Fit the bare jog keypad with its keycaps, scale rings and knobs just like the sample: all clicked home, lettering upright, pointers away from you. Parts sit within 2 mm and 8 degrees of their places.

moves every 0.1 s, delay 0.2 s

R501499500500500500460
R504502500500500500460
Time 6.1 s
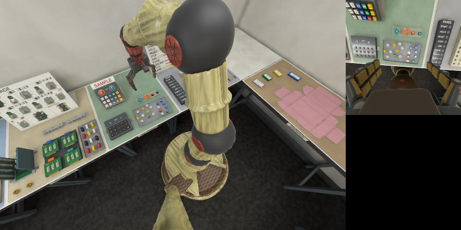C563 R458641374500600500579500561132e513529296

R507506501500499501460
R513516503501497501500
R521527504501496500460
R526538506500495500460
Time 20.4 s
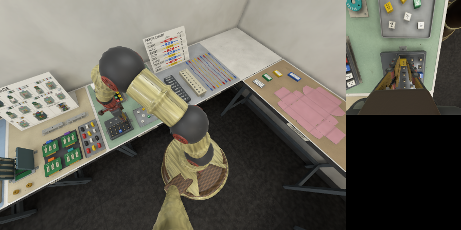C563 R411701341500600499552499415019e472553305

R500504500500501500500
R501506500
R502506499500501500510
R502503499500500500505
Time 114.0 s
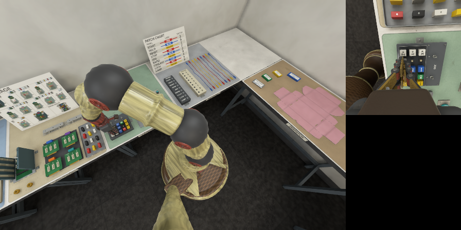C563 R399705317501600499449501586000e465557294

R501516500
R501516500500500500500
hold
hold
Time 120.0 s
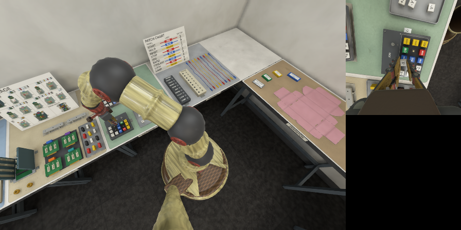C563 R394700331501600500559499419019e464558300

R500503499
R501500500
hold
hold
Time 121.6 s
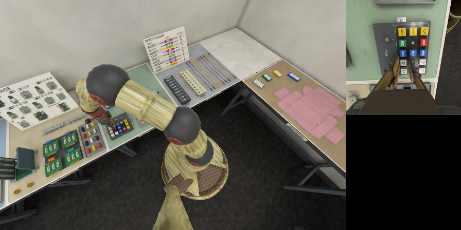C563 R392705329500600500551500414024e461561300

R502489500
hold
hold
R500499500500500500476
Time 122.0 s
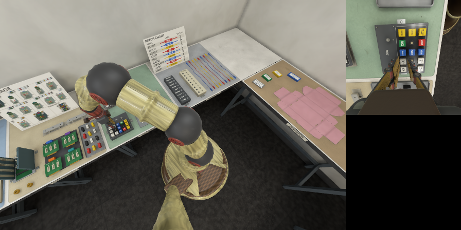C563 R392702329500600500551500414024e462560300

hold
hold
hold
R502498500
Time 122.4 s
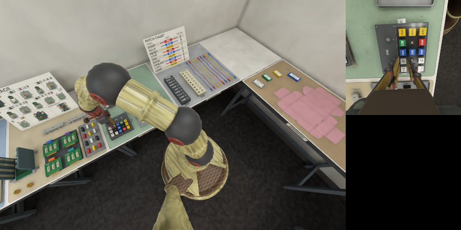C563 R392702329500600500551500414023e462560300

hold
hold
hold
R501499500
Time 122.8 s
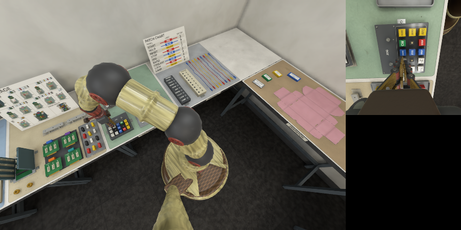C563 R392702329500600500551500414000e462560300

R501504500
R502511500
R502515499
R502514500
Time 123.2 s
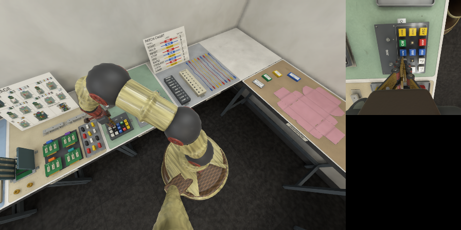C563 R392705329500600500551500414000e461561300

R501516499
hold
hold
R503501500499499500500
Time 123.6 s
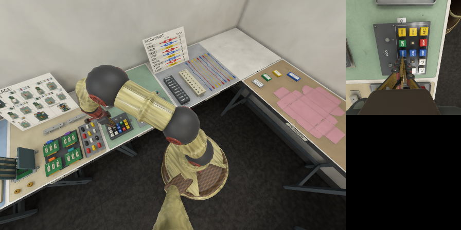C563 R390705330500600501551500414000e457563302

R507489501499498500520
R521483506500494500500
R537482511500489500500
R550488515500486500500
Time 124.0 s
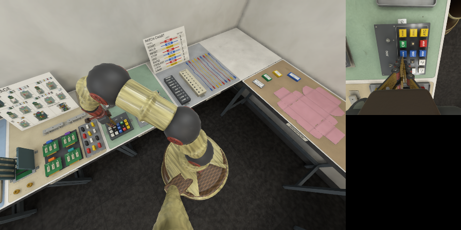C563 R396702331500600500555500416000e466558300

R553493519500485500500
R554498520500484500500
R554500520500483499500
R554499519501483499500
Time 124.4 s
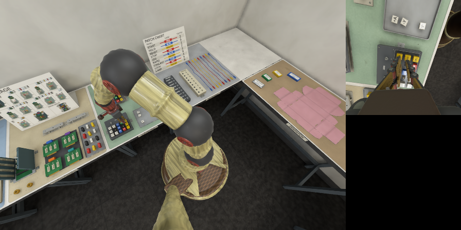C563 R416700338499600499572500431022e476551303

R555498519501484499500
R555498519500484499500
R555499520500484499500
R555499520501483499500
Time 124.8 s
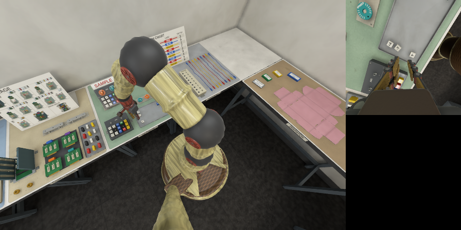C563 R440700346500600499587500451026e489547306

R555498520501483499500
R555498520500484499500
R555499520500484499500
R554501520501483499500
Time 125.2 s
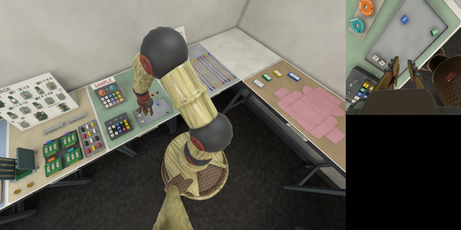C563 R463700355499600499596501474026e500544309

R553503520501484499500
R547508518501486498500
R539513514500488498500
R523515508500491499500
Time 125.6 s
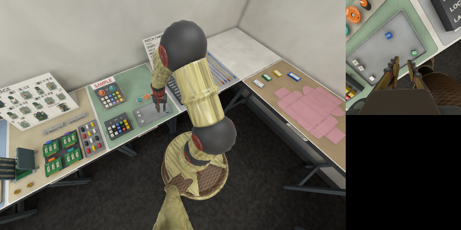C563 R484702363499600499600501497026e509544313

R509513503501495499500
R502507500
hold
hold
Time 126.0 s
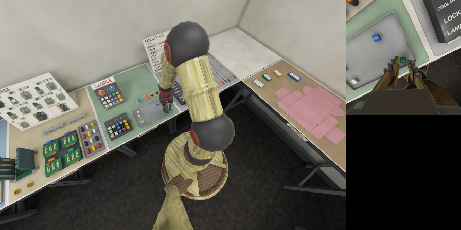C563 R491708365500600499600500506026e510547318

hold
R500504500
R500509500
R500510499500499500500
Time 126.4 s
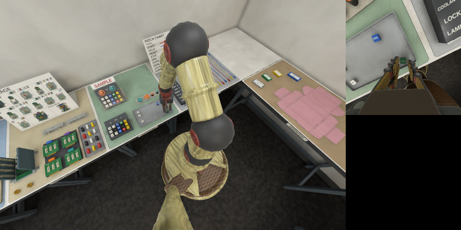C563 R490708365500600500600500506026e510547319

R500507499500499500489
R501503499
hold
hold
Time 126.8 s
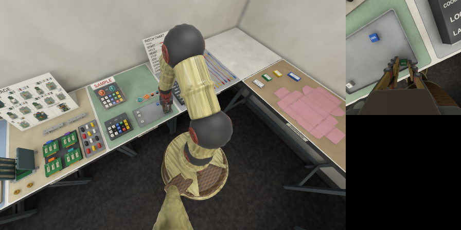C563 R490712365501600499600499507026e509550321

hold
hold
hold
R500499500500500500494
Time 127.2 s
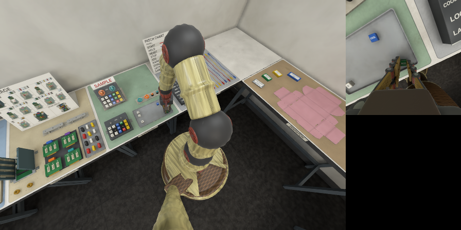C563 R490712365501600500600499507019e509550321

R500498499
R501492499
R501485499500498500500
R497479498500489500500
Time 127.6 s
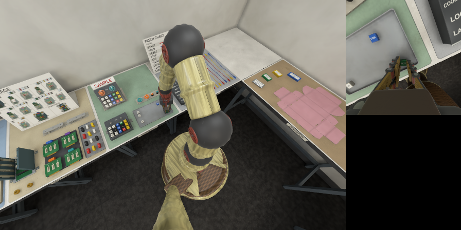C563 R490711365501600500600499507019e509549320

R492477496500477500500
R484479493500469500500
R477482489499464500500
R471487487499462500500
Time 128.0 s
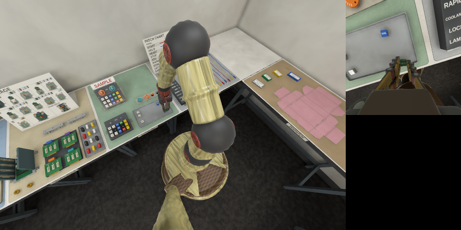C563 R486702364501600500593499536019e510544314

R469491487500462501500
R469495486500463501500
R470497486499463501500
R470499486499462501500
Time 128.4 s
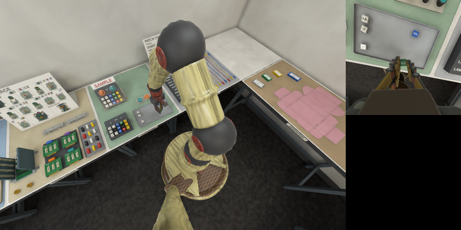C563 R473698358501600500559499581019e505542309

R469499486500462501500
R469498486500463501500
R470498486499463500500
R470499486499462500500
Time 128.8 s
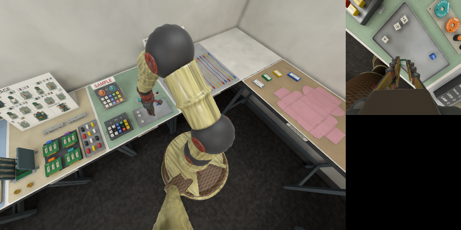C563 R460698352501600500506500600019e499543307

R470499487500462501500
R470498487500463501500
R470498487499463501500
R470498487499462501500
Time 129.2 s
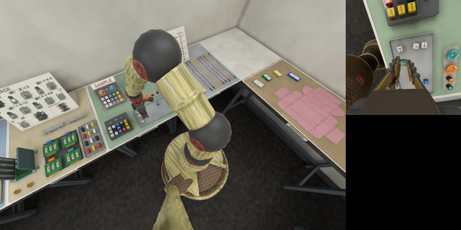C563 R446698346501600500451500587019e492545305

R470499487499462501500
R470499486500463501500
R470498486500463501500
R470498486500462501500
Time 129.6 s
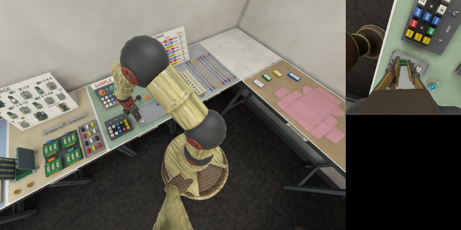C563 R432698341501600500411501547019e485547303

R469498487499462501500
R470500487499462501500
R471500487500463501500
R474501488500467501500
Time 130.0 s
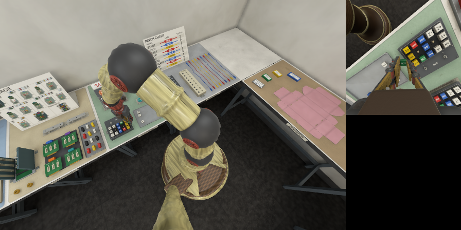C563 R419698335501600500400501491019e478550301

R478502490500472501500
R487504493499481501500
R495505497500490501500
R500503499500496500500
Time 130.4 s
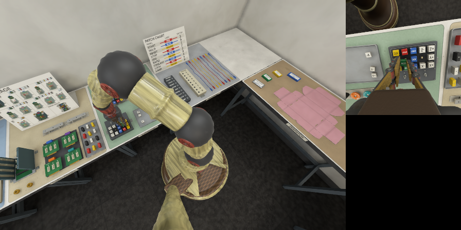C563 R409700331501600500413501451019e472553300

hold
R501498500
hold
R501499500
R502502500
R502505499
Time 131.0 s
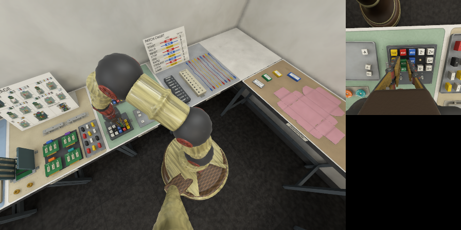C563 R408702331501600500415501448019e471554300

R502506499
R501504500500500501510
R501501500500500501505
hold
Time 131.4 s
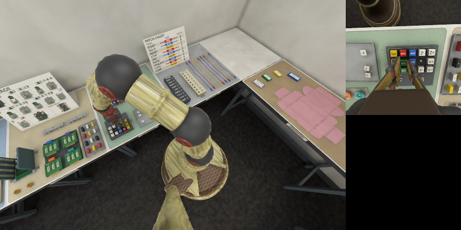C563 R409704330501600500415501448019e470555301

hold
hold
R502495500
R502491500
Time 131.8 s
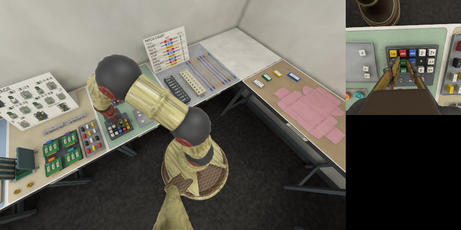C563 R408704330500600500415500448027e470555301

R501491500
hold
hold
hold
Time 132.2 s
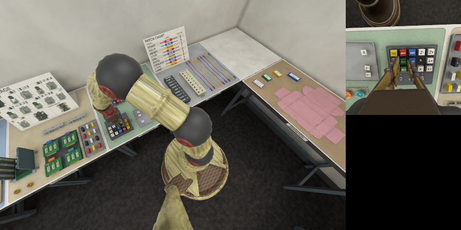C563 R408702330500600500415500448024e471554300

R501498500500500500476
R502498500
hold
hold
hold
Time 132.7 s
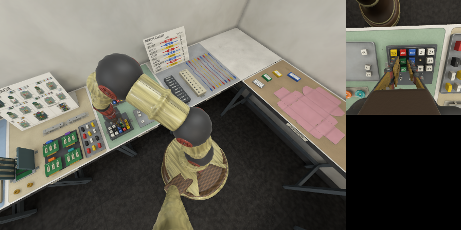C563 R409702331500600500415500448022e471554300

hold
hold
hold
R501502500
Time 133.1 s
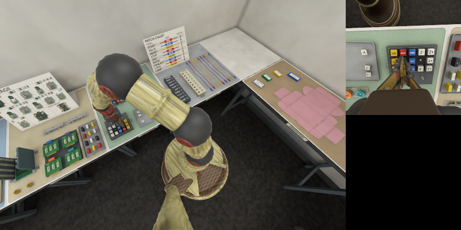C563 R409702331500600500415500448000e471554300

R501508500
R501513500
R501515500
R501516500
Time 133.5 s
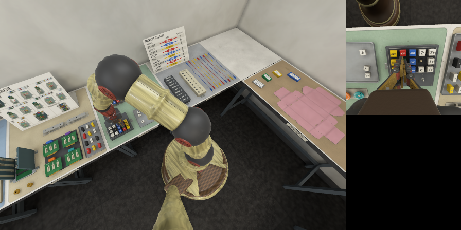C563 R408705331501600500415500448000e469556301

hold
hold
R502502500
R504490502500501500520
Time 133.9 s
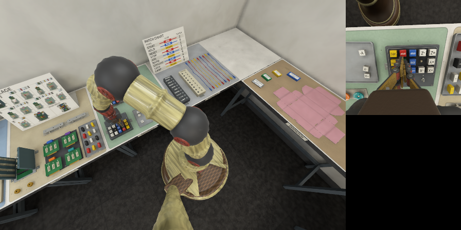C563 R406705332501600500415501448000e466557303

R513484511500504500500
R525482520500507501500
R535488527500509501500
R537494532500510500500
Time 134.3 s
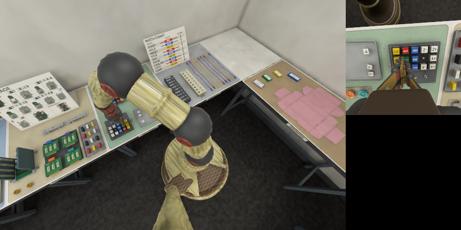C563 R414701335501600500412500453000e475552302

R537500533500510500500
R534504533500510500500
R531510528500510499500
R525514522501508499500
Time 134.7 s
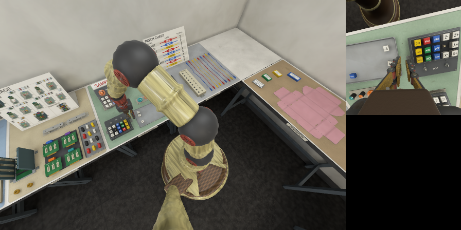C563 R428701349499600499406499467023e482551309

R515514512501505499500
R506511504501503499500
R501506500
hold
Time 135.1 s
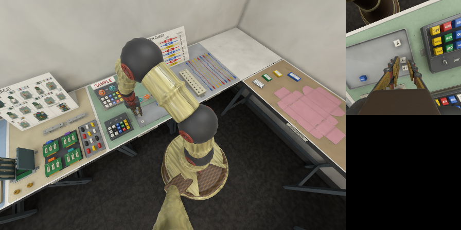C563 R435707355501600499403500476026e482554313

hold
hold
R502503500
R503508500
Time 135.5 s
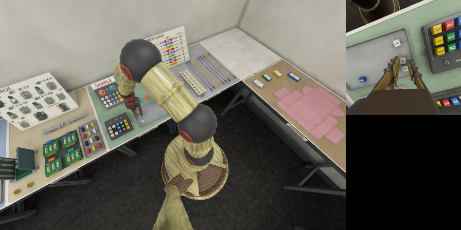C563 R435707355501600500403501476026e482554314

R503510500
R501507500
R501503500
hold
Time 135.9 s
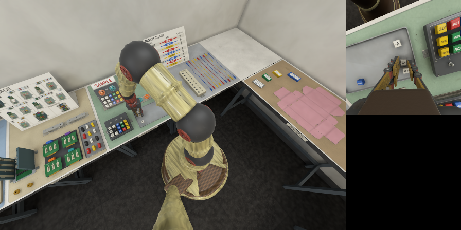C563 R435712355501600499403501476026e480557315

hold
R501498500500500501489
hold
hold
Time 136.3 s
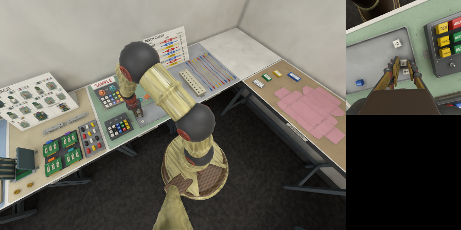C563 R435712355501600500403500476026e480557316

hold
hold
hold
hold
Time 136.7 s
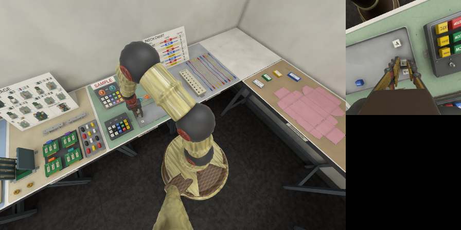C563 R435712355500600500403500476020e480557316

hold
R501497499500500500494
R501492499
R500485499500499500500
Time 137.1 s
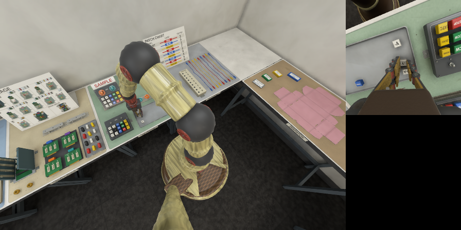C563 R435712355500600500403500476019e480557315

R495476494500497500500
R487470487500495500500
R475474477500493500500
R464482469499492500500
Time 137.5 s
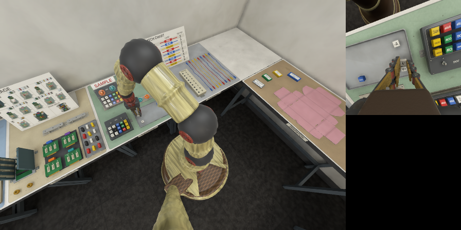C563 R432703353500600500404500472019e482552310

R458491465499492500500
R458496464499492500500
R459499464499491501500
R459499465499491501500
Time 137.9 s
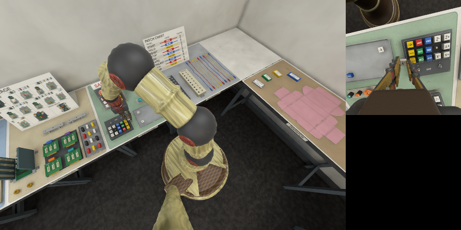C563 R415698339502600500408501460019e476552303

R463501467499493501500
R469503473500494501500
R481505483500496501500
R492507492499498501500
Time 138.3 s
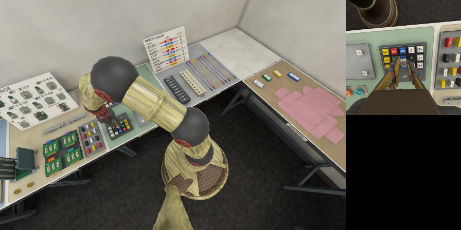C563 R398699325501600500413501450019e467555297

R498504498
hold
hold
hold
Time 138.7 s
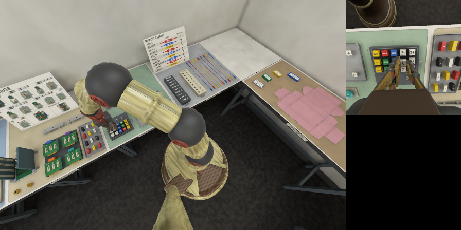C563 R396702323501600499414500449019e465557297

R501502499
R501506500
R501506500
R501504500500500501510
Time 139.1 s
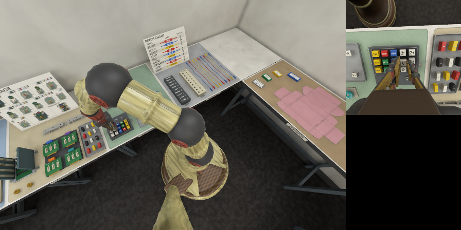C563 R396703323501600499414500449019e464558297

R502501500500500500505
R502500500500500500500
R501499500
R502498500
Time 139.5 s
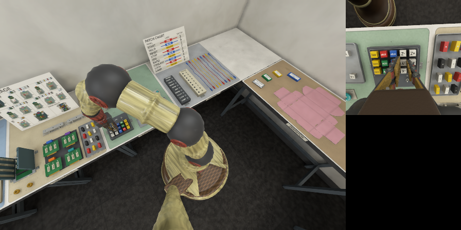C563 R396705323501600499414500449023e463559297

R502495500
R502491500
R502491500
hold
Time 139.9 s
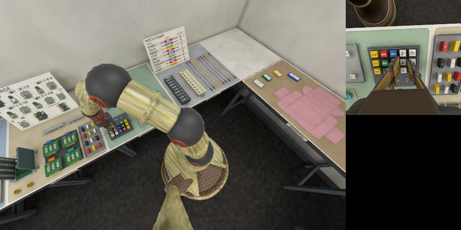C563 R396703323501600499414500449024e464558297

hold
hold
R501498500500500500476
R501498499
